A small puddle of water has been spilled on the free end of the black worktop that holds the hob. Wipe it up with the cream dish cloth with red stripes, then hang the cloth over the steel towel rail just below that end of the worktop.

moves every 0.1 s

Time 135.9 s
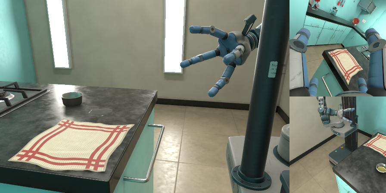C519 R541530413416524451456524587160t500407658i593500658m500593658r407500658e641485416

Rt500501500i499500500m500499500r501500500
R497501501500501499500t500512500i488500500m500488500r512500500
R493503501499503497500
R487507502498507495500t500511499i489500499m500489499r511500499
R481511504497510492500t500511499i490500499m500490499r510500499
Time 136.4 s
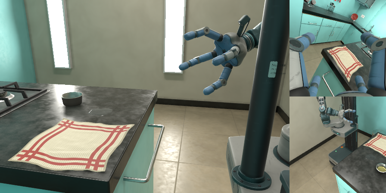C519 R537532414415528456464528589141t500420657i580500658m500580658r420500658e641485415

R477512505496512491500t500512500i489500500m500489500r511500500
R475513505496513490500t500513500i488500500m500488500r512500500
R475513505496513490500t500513500i488500500m500488500r512500500
R475512505496513490500t500512500i488500500m500488500r512500500e498499507
R475512506496514490500t500512500i488500500m500488500r512500500
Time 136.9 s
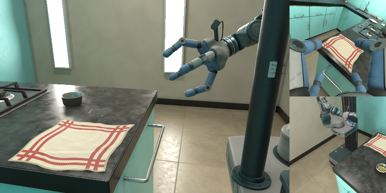C519 R523539417413541473491540591103t500441657i563500658m500563658r437500658e642485418

R475512505496514490500t500512500i488500500m500488500r512500500
R474512505496514490500t500510500i488500500m500488500r512500500
R474513505496514490500t500505500i490500500m500490500r510500500
R475513505496513490500t500503500i495500500m500495500r505500500
R474513505496513490500
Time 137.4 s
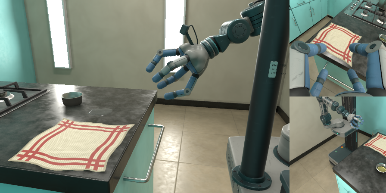C519 R509547420418556489520546586078t500452657i549500658m500549658r451500658e632485424

R473513505496513490500t500509499i489500498m500489498r511500498
R474513505496513490500t500501500i498500500m500498500r502500500
R474513505497513490500
R474513505497513490500
R474513505496513490500t500498500
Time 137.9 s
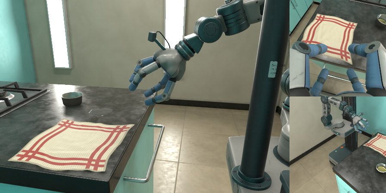C519 R495554424429570503549546574074t500454657i547500658m500547658r453500658e612486426

R474513506496513491500
R474513505496513491500
R475512504497512491500
R480510504498510493500
R487507503498507495500
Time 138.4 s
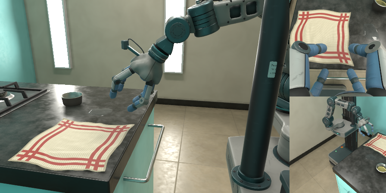C519 R483561426443581511570541559075t500453657i547500658m500547658r453500658e591490425

R494503501
hold
R500500500500500500500
R500499500
hold
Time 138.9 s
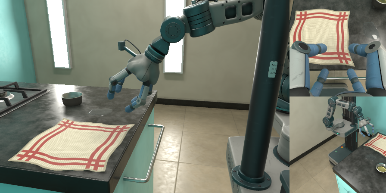C519 R482561427444582512571541557075t500453657i547500658m500547658r453500658e588491425

hold
hold
R499503501500500498500
R497507501499500495500
R494512501498500491500
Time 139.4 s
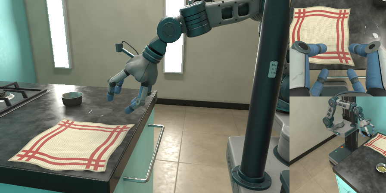C519 R482563427448585511573537557075t500453657i547500658m500547658r453500658e586491425

R492516502498500487500
R490519502497500485500
R489520502497500485500
R490519502497500485500
R490519502497500485500
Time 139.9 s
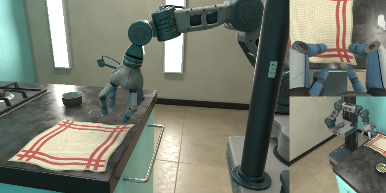C519 R477573428474596506581519555075t500453657i547500658m500547658r453500658e567498427

R490520503497500485500
R490520502497500485500
R491519502497500486500
R493518502498500489500
R496516501499500493500
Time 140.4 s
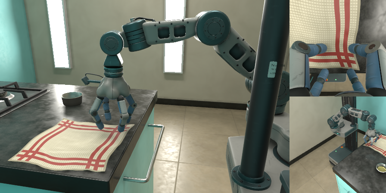C519 R473584429498600501584501555075t500453657i547500658m500547658r453500658e547507428

R498514500499500496500
R500513500
R500512500
R500509500
R500507500
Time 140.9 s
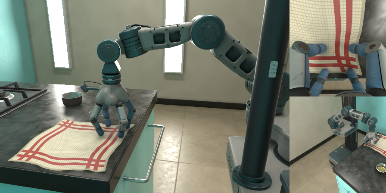C519 R473589429500600500584500555075t500453657i547500657m500547658r453500657e544510428

hold
hold
R500505500
R500504500t500505500i495500500m500495500r505500500
R500503500
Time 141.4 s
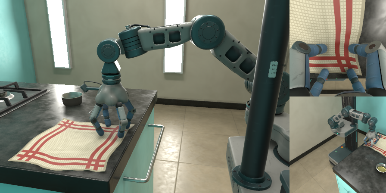C519 R473589429500600500584500555071t500455657i546500657m500546657r454500657e544510428

Rm500495500
Rt500505500i495500500m500495500r505500500
Ri495500500m500495500
Rt500504500m500495500r504500500
Rt500504500i496500500m500495500r504500500
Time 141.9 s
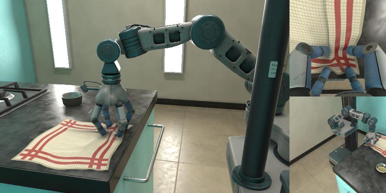C519 R473589429500600500584500555058t500461657i539500657m500539657r460500657e544510428

Rt500504500i496500500m500495500r504500500
Rt500504500i496500500m500496500r504500500
Rt500504500i496500500m500496500r504500500
Rt500504500i496500500m500496500r504500500
Rt500504500i496500500m500496500
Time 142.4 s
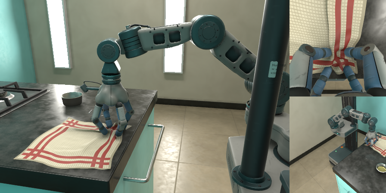C519 R473589429500600500584500555046t500468657i534500657m500533657r466500657e544510428

Rt500504500i500500501m500496500r504500500
Rt500504501i502500501m500496501
Rt500504501m500496501r503500501
Rt500504500m500496500r503500500
Rt500505500i502500500m500495500r504500501
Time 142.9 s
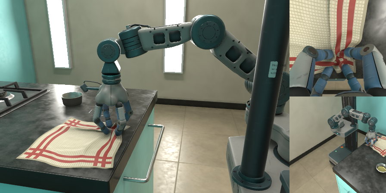C519 R473589429500600500584500555034t500474658i534500657m500527657r470500657e544510428

Rt500505500m500495500r504500500
Rt500505500m500496500r504500500
Rt500505500m500495500r504500500
Rt500505500m500496500r504500500
Rt500505500m500496500r504500500
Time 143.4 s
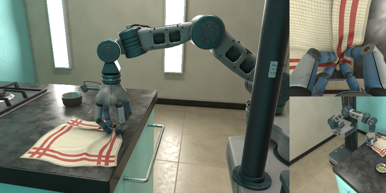C519 R473589429500600500584500555019t500482657i534500657m500520657r476500657e544510428

Rt500505500m500496500r504500500
Rt500504500m500496500r504500500
Rt500504500m500496500r504500500
Rt500504500m500496500
Rt500504500m500496500r504500500
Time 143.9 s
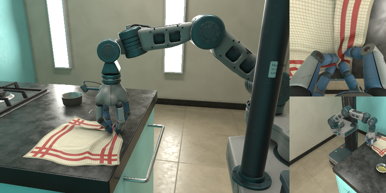C519 R473589429500600500584500555007t500489657i534500657m500515657r481500657e544510428

Rt500504500m500496500
Rt500505500m500496500r499500500
Rt500501500m500495500
Rt500502499i499500500m500498499r502500499
Rt500513492i481500493m500481489r520500490
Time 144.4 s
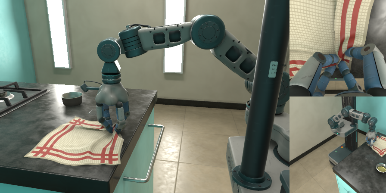C519 R473589429500600500584500555003t500490658i534500657m500513658r481500657e544510428

Rt500524484i465500483m500467475r535500478
Rt500530478i458500474m500458464r543500467
Rt500530478i472500481
Ri476500484
hold
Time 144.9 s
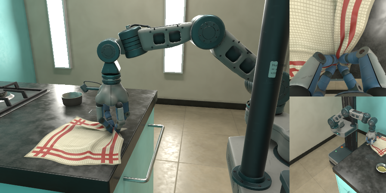C519 R473589429500600500584500555000t500492657i516500650m500510656r483500656e544510428

hold
R501499500
R501494500
R500486501501500501500
R499480503501501503500
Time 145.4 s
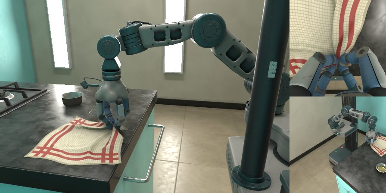C519 R473585429499600501584501555000t500492657i516500650m500510656r483500656e544509428

R498481506502502507500
R497484510503503511500
R496486512504504514500
R496487513505504515500
R496488513505504516500
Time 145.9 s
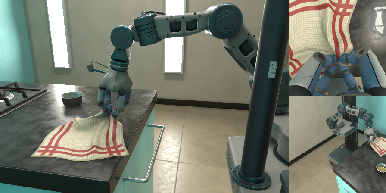C519 R470577435477597508585516550000t500492657i516500650m500510656r483500656e555503428

R496488514504504516500
R496488514504504515500
R496488513505504515500
R496489512505504515500m500460466
R497489512504504514500
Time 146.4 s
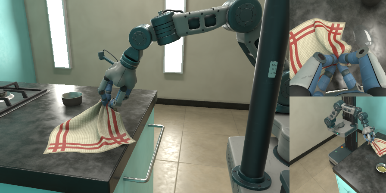C519 R467570443452586518581536546000t500491657i516500650m500510656r483500656e567499429

R497492509503503510500
R498496505502501507500
R499499502
hold
R500499500500501500500
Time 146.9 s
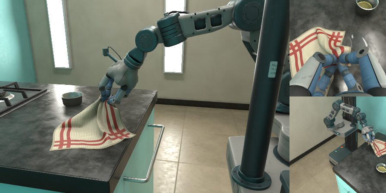C519 R466568445445581521579541545000t500491657i516500650m500510656r483500656e571498429

hold
hold
hold
hold
R497503505500501500500
